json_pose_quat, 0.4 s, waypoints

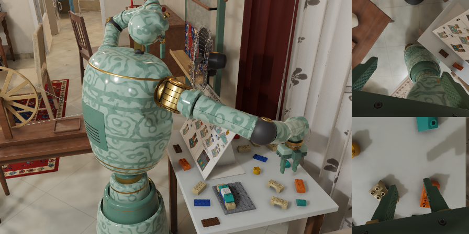R 494 -503 63, -2 -1 -100, 89 -46 -1, 45. L 351 220 429, 0 1 -100, 0 -100 -1, 110. Base. Camera -568 -1041 932, 56 67 -49, 76 -64 -1
{"right": {"position": [0.494, -0.503, 0.063], "rotation": [0.001, 0.854, 0.521, -0.010], "gripper": 0.045}, "left": {"position": [0.351, 0.220, 0.429], "rotation": [0.004, -1.000, -0.002, -0.001], "gripper": 0.110}, "base": [0.000, 0.000, 0.000]}

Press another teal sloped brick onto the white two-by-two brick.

{"right": {"position": [0.511, -0.489, 0.073], "rotation": [0.003, 0.921, 0.388, -0.010]}, "left": {"position": [0.351, 0.222, 0.428]}}
